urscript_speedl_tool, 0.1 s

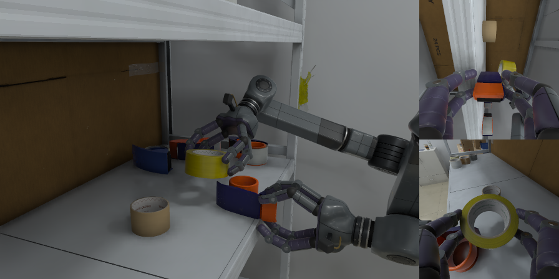R 2 279 841, -54 55 -64, -76 2 65, 101, tips 23 -60 176, 22 60 176, -22 56 176, -22 -56 176. L 131 359 720, -88 0 48, 0 -100 0, 49, tips 22 34 176, 22 -35 176, -22 -37 176, -22 38 176. Camera 1359, 0 26 97, 100 0 0

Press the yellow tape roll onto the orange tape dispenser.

speedl(in_tool([-0.050, -0.131, -0.069, 0.57, 0.09, -0.42]), a=5) # right
rq_move(111) # right
set_thumb([0.000, 0.000, 0.000]) # right
set_index([0.000, 0.000, 0.000]) # right
set_middle([0.000, 0.000, 0.000]) # right
set_ring([0.000, 0.000, 0.000]) # right
speedl(in_tool([0.000, 0.000, 0.000, 0.00, 0.00, 0.00]), a=5) # left
rq_move(170) # left
set_thumb([0.000, 0.000, 0.000]) # left
set_index([0.000, 0.000, 0.000]) # left
set_middle([0.000, 0.000, 0.000]) # left
set_ring([0.000, 0.000, 0.000]) # left
